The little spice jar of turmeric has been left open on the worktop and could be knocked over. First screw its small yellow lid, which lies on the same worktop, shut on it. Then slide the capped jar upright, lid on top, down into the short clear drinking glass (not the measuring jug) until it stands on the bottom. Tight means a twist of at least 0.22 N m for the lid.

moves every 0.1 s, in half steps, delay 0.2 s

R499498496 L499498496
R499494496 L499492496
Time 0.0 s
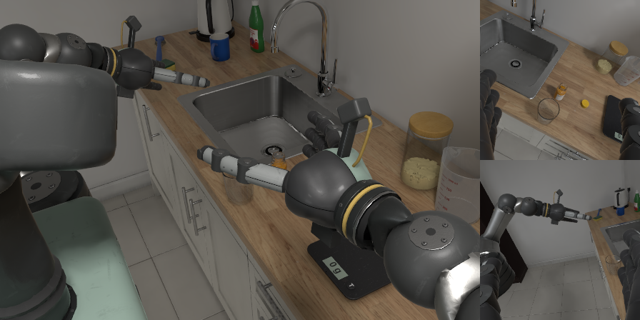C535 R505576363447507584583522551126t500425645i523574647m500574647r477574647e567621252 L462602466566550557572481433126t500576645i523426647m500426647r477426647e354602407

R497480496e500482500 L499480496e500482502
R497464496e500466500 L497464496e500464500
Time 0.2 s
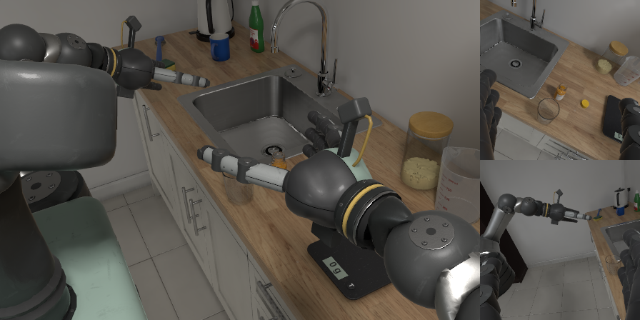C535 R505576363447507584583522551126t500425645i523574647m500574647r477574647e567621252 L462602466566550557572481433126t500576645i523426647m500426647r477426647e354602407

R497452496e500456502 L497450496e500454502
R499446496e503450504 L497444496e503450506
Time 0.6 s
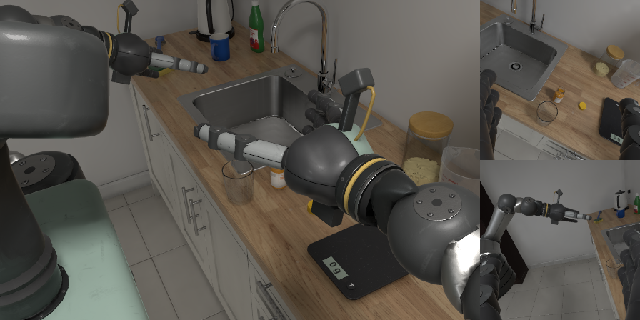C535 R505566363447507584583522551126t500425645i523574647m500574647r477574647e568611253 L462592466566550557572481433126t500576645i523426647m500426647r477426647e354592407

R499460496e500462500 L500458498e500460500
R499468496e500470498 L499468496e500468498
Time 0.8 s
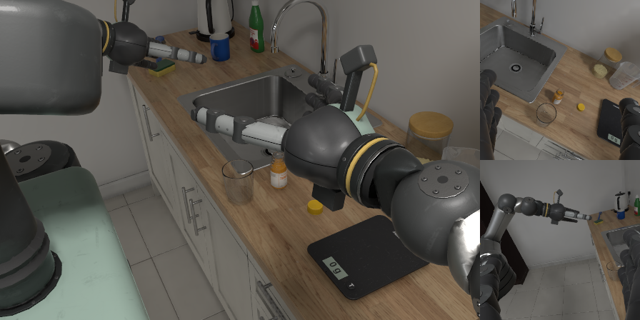C535 R505562363447507584583522551126t500425645i523574647m500574647r477574647e568607253 L462587466566550557572481433126t500576645i523426647m500426647r477426647e354588407

Re497482494 Le497480496
L497494496
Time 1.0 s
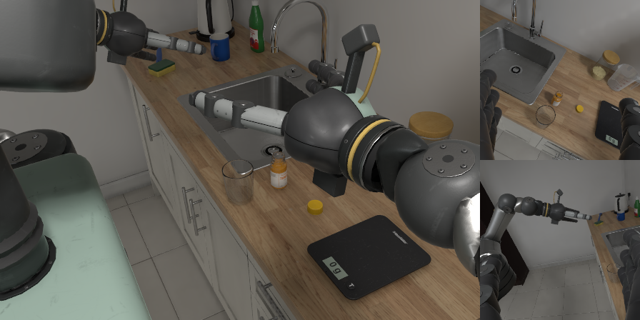C535 R505558363447507584583522551126t500425645i523574647m500574647r477574647e568603253 L462583466566550556572481433126t500576645i523426647m500426647r477426647e354584407

hold
R497498496
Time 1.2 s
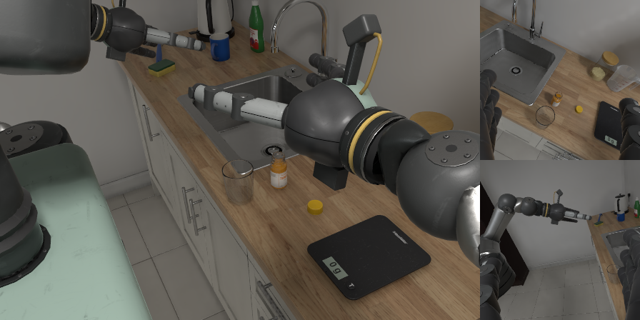C535 R505558363447507584583522551126t500425645i523574647m500574647r477574647e567602252 L462583466566550557572481433126t500576645i523426647m500426647r477426647e354583406

hold
R499498496500500502500t500501500i500499500m500499500r500499500 L499498496500500498500t500498500i500502500m500502500r500502500
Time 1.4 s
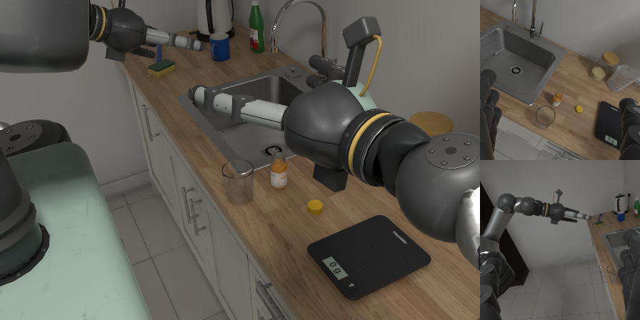C535 R505558363447507584583522551126t500425645i523574647m500574647r477574647e567603252 L462583466566550557572481433126t500576645i523426647m500426647r477426647e354583406

R498510500492504513500t500505500i500495500m500495500r500495500 L504504499489494492500t500495500i500505500m500505500r500505500
R497524505481508531500t500508500i500492500m500492500r500492500 L509512503475484482500t500492500i500508500m500508500r500508500
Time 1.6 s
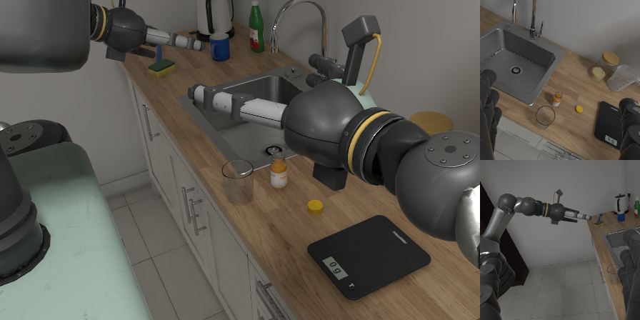C535 R505558363447507584583523551126t500425645i523574647m500574647r477574647e567603252 L462583466566550556572481433126t500575645i523426647m500426647r477426647e354583406

R498540511468510552500t500510500i500490500m500490500r500490500 L513524508459474472500t500490500i500510500m500510500r500510500
R498554514457514570500t500510500i500490500m500490500r500490500 L516532514445466462500t500490500i500511500m500511500r500511500
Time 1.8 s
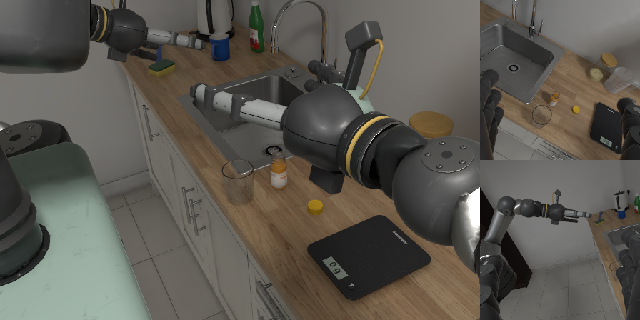C535 R505560364448507585582531548125t500427645i523570647m500570647r477570647e567603252 L463584467566551556573474437125t500573645i523429647m500429647r477429647e354583407

R497560517456516576500t500508500i500489500m500489500r500489500 L519534515439462461500t500491500i500511500m500511500r500511500e514504524
R497562517456518578500t500507499i500489499m500489499r500489499 L518534513437462460500t500493500i500511500m500511500r500511500e512508526
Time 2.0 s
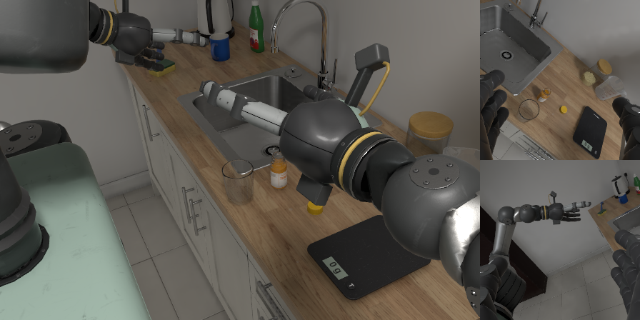C535 R505566366451508587571562535110t500435646i523563647m500563647r477563647e566609253 L465588469566553553575449457110t500565645i523438647m500438647r477438647e355583409

R497560517456518580500t500506499i500496499m500496499r500496499 L518534513437460462500t500494500i500511500m500511500r500511500e514506524
R494558515458518580500t500506500i500496500m500496500r500496500 L518532513439458463500t500494500i500511500m500511500r500511500e514502522
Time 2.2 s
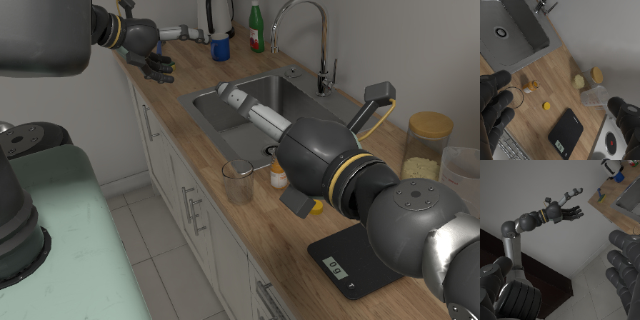C535 R505574368454508589550585518099t500439646i523556647m500556647r477556647e564615253 L467593471567555550570431483099t500561646i523444647m500444647r477444647e357584412

R496564515461518581500t500503500 L520536511437456464500t500493500i500504500m500504500r500504500e516506526
R498560514463518581500t500504501i500493500m500493500r500493500 L518534513438458466500t500492499i500504500m500504500r500504500
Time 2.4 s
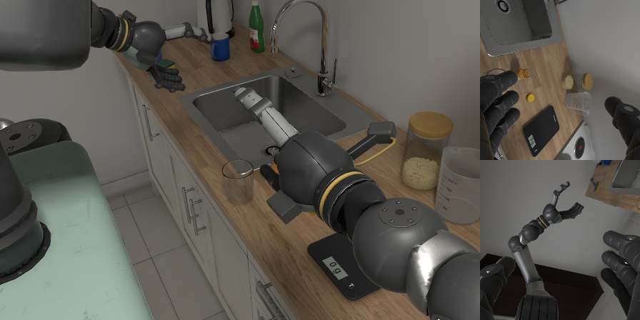C535 R504580371458509590522597501094t500442645i523554646m500554646r477554646e562619254 L469597472567557547560421511090t500558646i523450647m500450647r477450647e358584414

R497560517463520583500t500499500i500498500m500498500r500498500 L519534515438456468500t500491499
R497558517467520582500t500502500 L519534515438456470500t500498500i500503500m500503500r500503500
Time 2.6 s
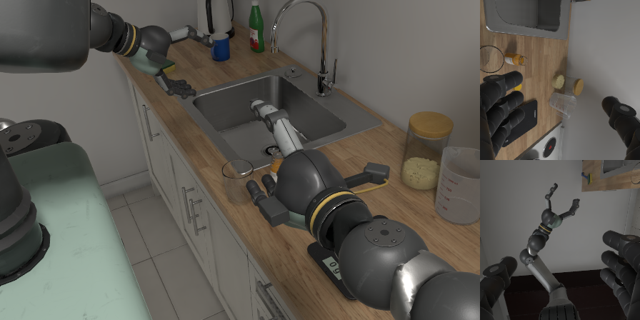C535 R504587373461509592491599486091t500443645i523552647m500552647r477552647e559626253 L472601474567560544545420539084t500554646i523452647m500452647r477452647e360585416

R497560517469518582500t500504500i500499500m500499500r500499500 L518534513438456470500t500502500i500501500m500501500r500501500
R497560517469518582500t500503499i500501500m500501500r500501500 L518534513439454471500t500499500e520510525
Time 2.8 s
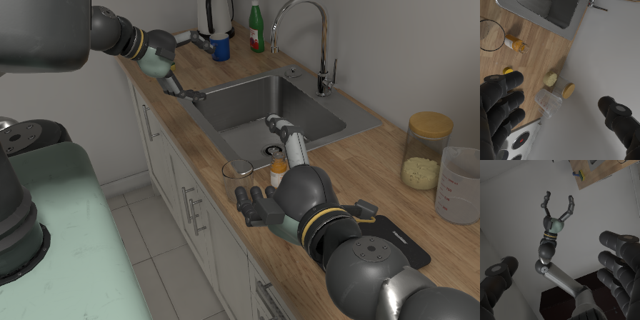C535 R504592374465510593467592478088t500444646i523550647m500550647r477550647e557628254 L473604476567561542532425558079t500551645i523453647m500453647r477453647e361585418

R497560517469520586500i500501500m500501500r500501500 L520534513437452472500i500501500m500501500r500501500
R499560516473522585500 L520534513437452474500t500488500i500505500m500505500r500505500
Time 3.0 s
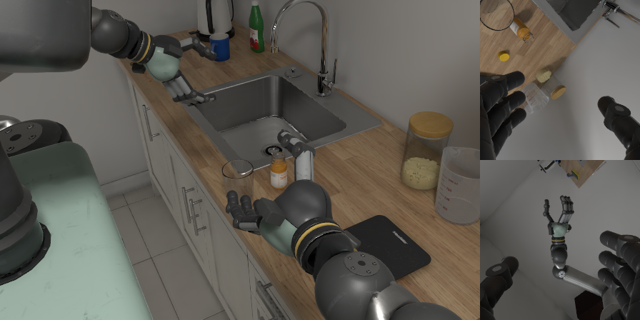C535 R503601377469511594432567470086t500446645i523550647m500550647r477550647e551638254 L476610478567564538507444582080t500552645i523454647m500454647r477454647e364586421

R497560517475520585500 L518534513437452476500t500498500i500500499m500500499r500500499
R497562517476520587500 L518536513435450476500t500497500i500501500m500501500r500501500
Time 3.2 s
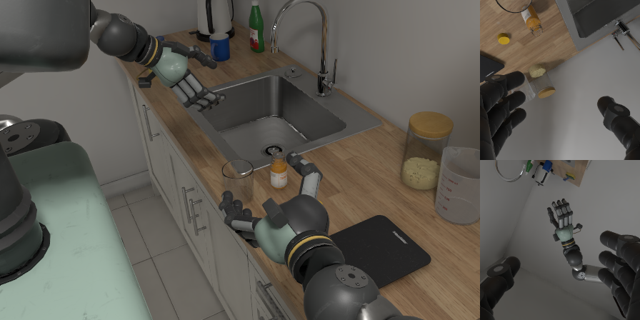C535 R503606379472511595416546470086t500447645i523551647m500551647r477551647e548641254 L478613479568565535492459591078t500550645i523455647m500455647r477455647e365586423

R497560517478520587500 L518536513438448478500t500501500i500498500m500498500r500498500e524508524
R497560517480520586500 L518534513438450480500
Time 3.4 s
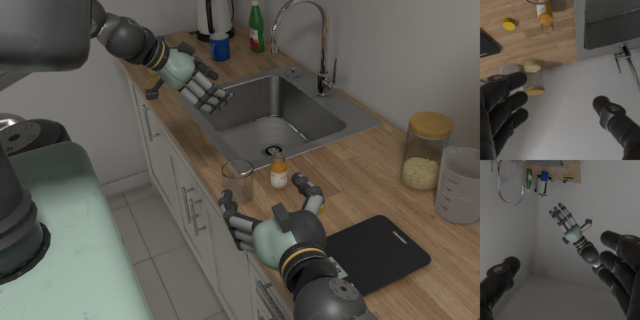C535 R503615382477512597403504476087t500446645i523551647m500551647r477551647e538650253 L481618482567567531466491594072t500546645i523456646m500456646r477456646e368585426

R497562517482522588500 L518534513436448480500
R497560517484522588500 L518536513436446482500i500499500m500499500r500499500
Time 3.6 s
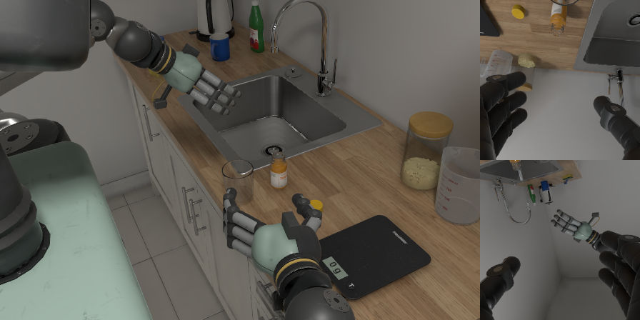C535 R503622384480512597405471484087t500446645i523551647m500551647r477551647e530656252 L483622483567569528450515585073t500547645i523455647m500455647r477455647e371587429

R497560517486520585500 L518536511441448483500
R499562516486522587500 L520536511439446484500
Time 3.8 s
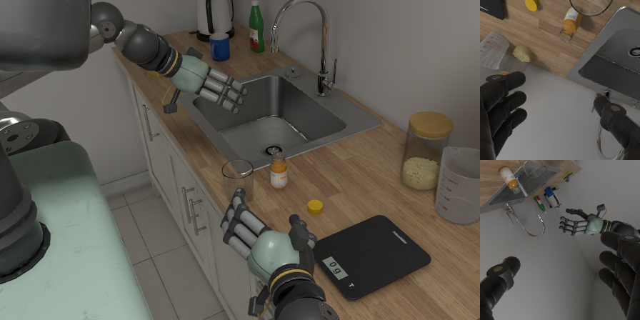C535 R503627386484512598415448492087t500446645i523551647m500551647r477551647e525659251 L484626485567570525439533572074t500547645i523455647m500455647r477455647e372586430

R499558516488522587500 L518536509439446486500
R497558519492522586500 L518536509439446488500
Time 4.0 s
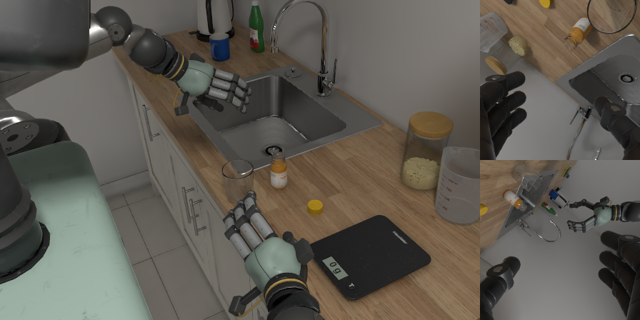C535 R503636388488513598444417505087t500446645i523551647m500551647r477551647e512665251 L487631487566572521427555541074t500547645i523455647m500455647r477455647e376586434

R497560521492522588500 L518538509438444490500e532508521
R497560521494522588500 L518538509440444490500e530506523
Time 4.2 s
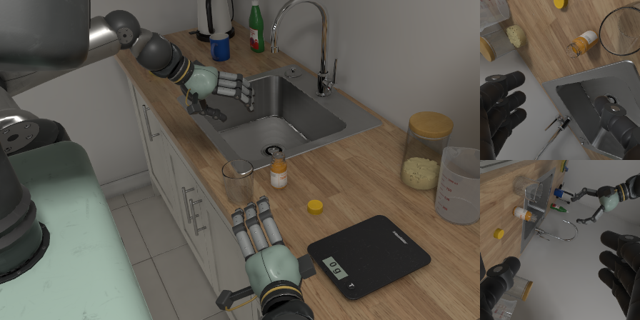C535 R502642391492513599475404511087t500446645i523551647m500551647r477551647e503668251 L489636488566573518425565512074t500547645i523455647m500455647r477455647e379586436

R500558522496522588500 L517536507440444492500
R500558522498524589500e409508525 L515538506440444494500
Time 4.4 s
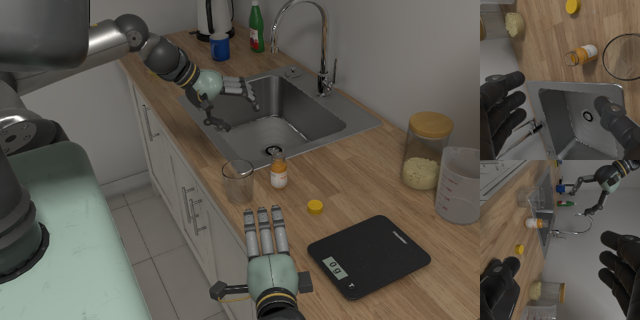C535 R502647393495514599501401514087t500446645i523551647m500551647r477551647e498669251 L491639489565574515427567488074t500547645i523455647m500455647r477455647e381586437

R498558527500524589500e408504531 L517540505439442496500
R501554528502524587500e417498538 L515540506441442495500
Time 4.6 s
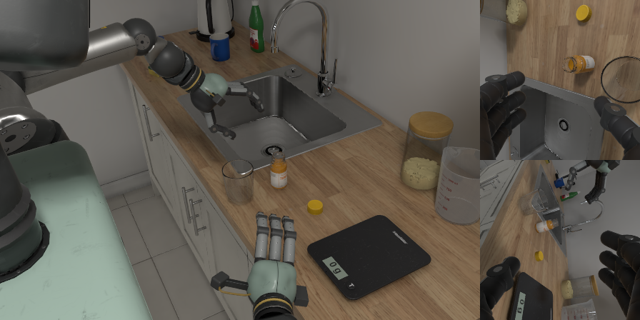C535 R502656396500514599544411513087t500446645i523551647m500551647r477551647e484670254 L493645490564576511437560451074t500547645i523455647m500455647r477455647e385586440

R501554532502522589500e422492545 L515540504441440497500
R501550532504522586500e429488548 L512540502443442499500
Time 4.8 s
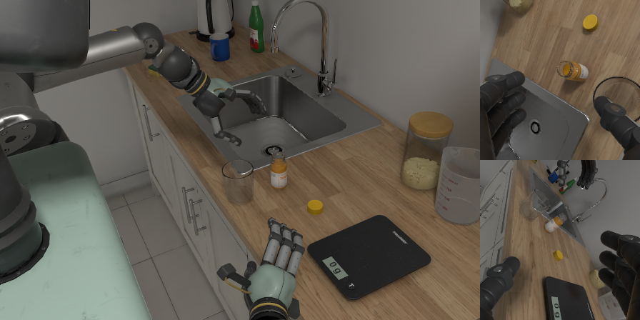C535 R502662400504514599572431507087t500446645i523551647m500551647r477551647e474670258 L495649491564577507452547426074t500547645i523455647m500455647r477455647e389586442

R501544530505522578500e441486548 L514534500447448498500
R503534528506518564500e477494534 L510528498456456501500
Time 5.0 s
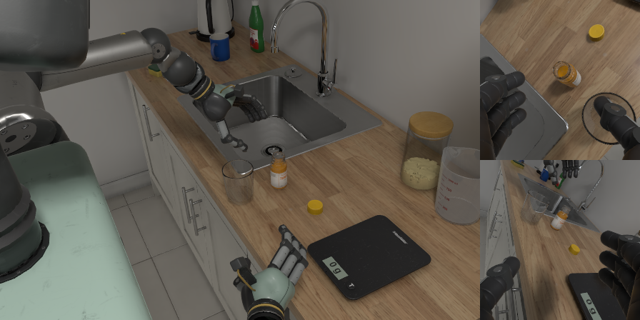C535 R503668404508515599591459499087t500446645i523551647m500551647r477551647e466669264 L497654492562578504471528409074t500547645i523455647m500455647r477455647e392585444

R502524522506514550500e506500521 L506522497466466502500
R501516516504510536500e514502512 L506514497478476502500
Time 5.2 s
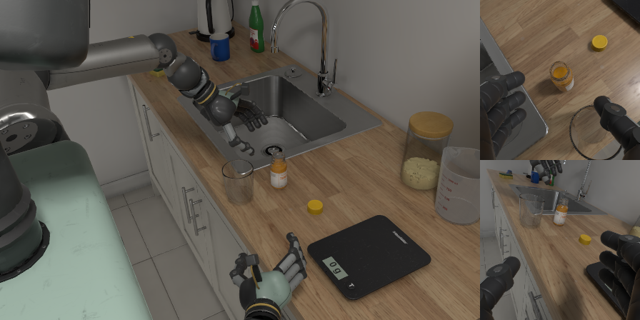C535 R503671407510515598597477493087t500446645i523551647m500551647r477551647e464668266 L497657492562578501483515403074t500547645i523455647m500455647r477455647e394585445

R501506506501506520500e509500509 L504506497488486500500
hold
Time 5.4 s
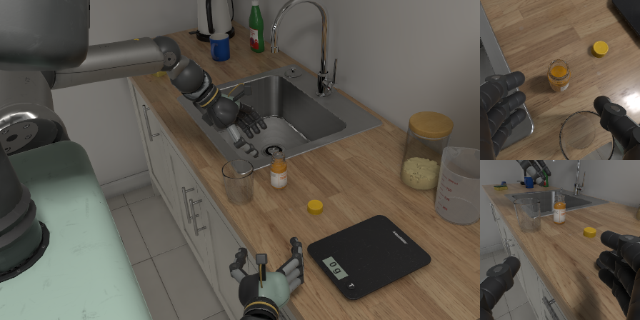C535 R503674410513515598599497487087t500446645i523551647m500551647r477551647e465668268 L498660492561579499496502400074t500547645i523455647m500455647r477455647e397585446

hold
hold
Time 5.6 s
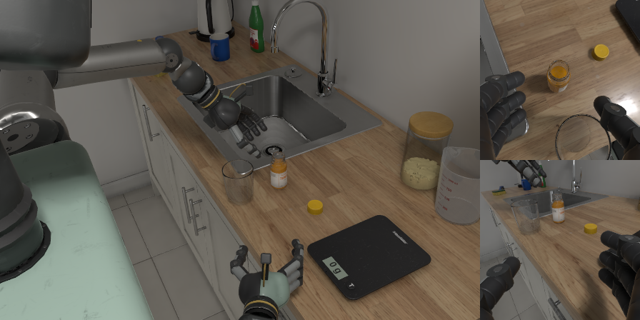C535 R503675410513516598599501486087t500446645i523551647m500551647r477551647e465668268 L499660492562579499499500400074t500547645i523455647m500455647r477455647e397585446

hold
hold
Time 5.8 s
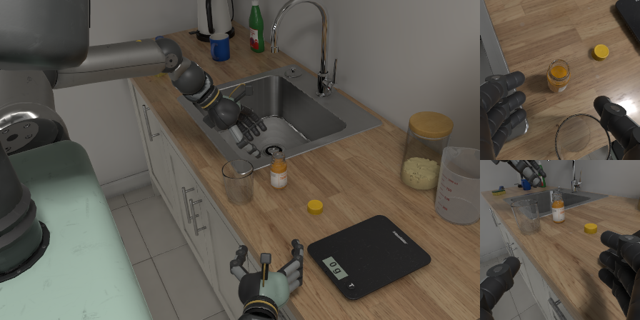C535 R503675410513516598599500486087t500446645i523551647m500551647r477551647e465668268 L499660492562579499499500400074t500547645i523455647m500455647r477455647e397585446

L499496496
R499498496 L497494494
R499496494
hold
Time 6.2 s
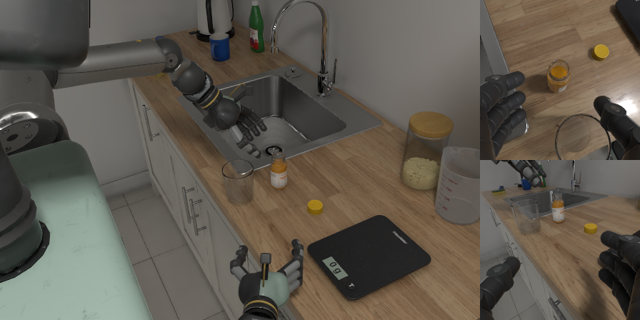C535 R503675410513516598599500486087t500446645i523551647m500551647r477551647e465668268 L499660492562579499499500400074t500547645i523455647m500455647r477455647e397585446

L499498496
R500500498
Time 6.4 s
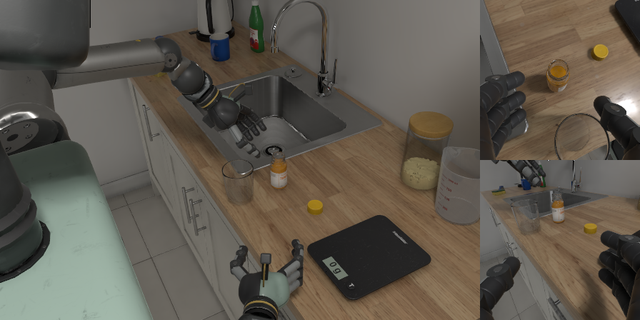C535 R503674410513516598599500486087t500446645i523551647m500551647r477551647e465668268 L498660492562579499499500400074t500547645i523455647m500455647r477455647e397585446

L506504497t500497500i500503500m500503500r500503500
L514518500t500496500i500505500m500505500r500505500
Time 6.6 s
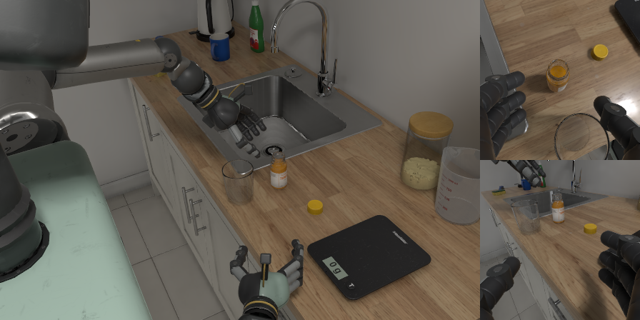C535 R503674410513516598599500486087t500446645i523551647m500551647r477551647e465668268 L498660492562579499499500400074t500547645i523455647m500455647r477455647e397585446

L522534500t500496500
L528544499t500496500i500505500m500505500r500505500
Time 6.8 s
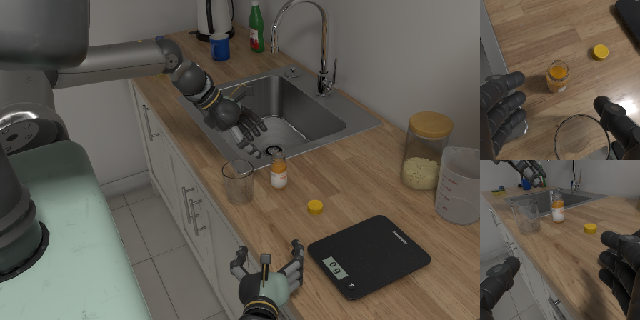C535 R503674410513516598599500486087t500446645i523551647m500551647r477551647e465668268 L499661492562579499499500400072t500546645i523456647m500456647r477456647e397585446

L532548499t500496500i500505500m500505500r500505500
L532548499t500496500i500505500m500505500r500505500
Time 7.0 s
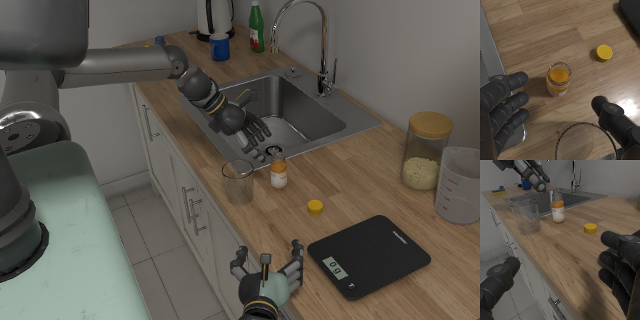C535 R503674410513516598599500486087t500446645i523551647m500551647r477551647e465668268 L503667492562579499498500400066t500543645i523459647m500459647r477459647e402585448

L528546497t500495500
L524538496
